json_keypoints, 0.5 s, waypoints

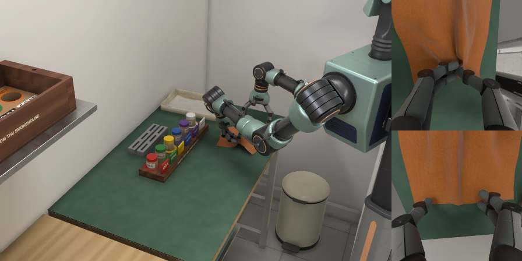R 614 -120 35, 2 5 -100, 91 42 4, 88, tips 0 -56 146, 12 49 147, -12 48 147. L 550 59 41, -16 -43 -89, -87 -36 33, 0, tips 0 7 142, 12 -4 145, -12 -6 144. Base. Camera -577 1224 1106, 65 -54 -54, -63 -77 2
{"right": {"points": [611.4, -126.6, 155.1, 565.2, -143.1, 33.1, 662.6, -97.7, 37.5], "thumb": [0.0, -55.9, 145.7], "index": [11.5, 49.3, 147.1], "middle": [-11.5, 48.3, 146.8]}, "left": {"points": [569.3, 110.6, 147.8, 540.9, 55.8, 44.4, 558.3, 63.0, 37.7], "thumb": [0.0, 6.8, 142.2], "index": [11.5, -4.4, 145.3], "middle": [-11.5, -6.4, 144.2]}, "base": [0.0, 0.0, 0.000]}

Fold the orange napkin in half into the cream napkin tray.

{"right": {"points": [614.7, -123.3, 157.3, 585.2, -133.1, 36.1, 649.3, -103.2, 38.7], "thumb": [0.0, -39.5, 145.8], "index": [11.5, 27.3, 147.1], "middle": [-11.5, 25.4, 146.8]}, "left": {"points": [569.3, 110.5, 147.7, 540.8, 55.7, 44.3, 558.3, 62.9, 37.7], "thumb": [0.0, -8.5, 134.0], "index": [11.5, 9.7, 137.9], "middle": [-11.5, 5.5, 138.6]}, "base": [0.2, 0.0, 0.000]}
